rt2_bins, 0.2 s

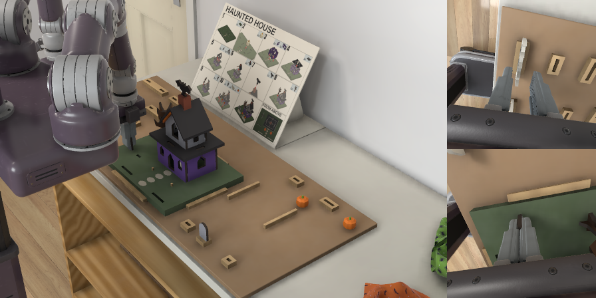R 337 184 58, 1 1 -100, 100 1 1, 5. L 284 458 94, 0 0 -100, 100 1 0, 28. Base. Camera -433 -1339 1107, 49 69 -54, 81 -59 -2

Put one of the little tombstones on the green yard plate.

0 129 128 129 127 128 128 178 128 128 128 128 128 128 179 128 128 128
